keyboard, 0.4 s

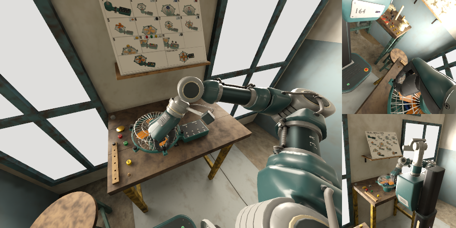R -32 359 231, -1 100 0, -85 0 -53, 2, tips 17 35 124, 16 58 125, 7 45 63, -10 43 56, -22 42 51. Base. Head -21 43. Camera 498, -1 66 75, 100 2 0

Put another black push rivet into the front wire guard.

> d1 f1 s2 x2 thumb -1 0 0
